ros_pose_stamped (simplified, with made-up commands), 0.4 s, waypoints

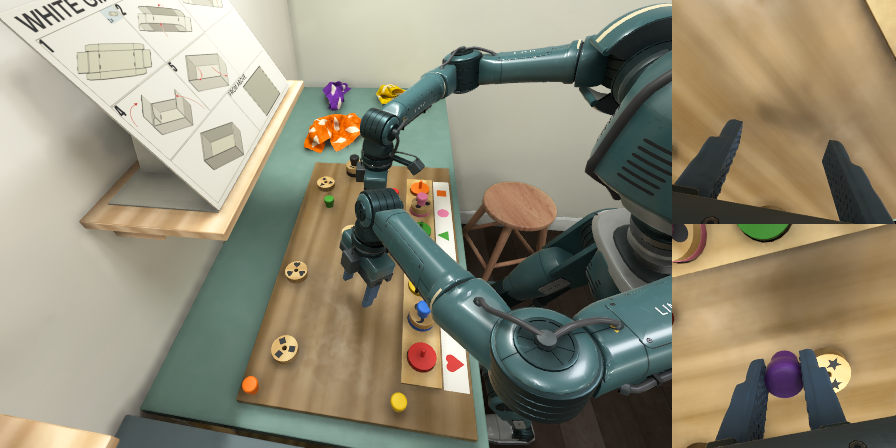R 515 -91 101, 2 1 -100, 0 100 1, 25. L 532 130 75, 16 12 -98, -62 78 -1, 63. Base. Camera 482 496 658, 15 -67 -73, -99 -16 -6
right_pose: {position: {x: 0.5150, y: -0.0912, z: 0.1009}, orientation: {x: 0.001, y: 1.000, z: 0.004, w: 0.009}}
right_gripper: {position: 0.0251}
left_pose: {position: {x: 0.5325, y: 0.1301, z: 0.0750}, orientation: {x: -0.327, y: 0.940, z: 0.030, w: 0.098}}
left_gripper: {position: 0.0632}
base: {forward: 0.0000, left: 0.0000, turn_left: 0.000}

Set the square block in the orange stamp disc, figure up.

right_pose: {position: {x: 0.4325, y: -0.0274, z: 0.1037}, orientation: {x: 0.001, y: 1.000, z: 0.004, w: 0.009}}
right_gripper: {position: 0.0002}
left_pose: {position: {x: 0.6032, y: 0.2001, z: 0.0742}, orientation: {x: -0.398, y: 0.903, z: 0.062, w: 0.150}}
base: {forward: -0.0005, left: 0.0001, turn_left: 0.000}
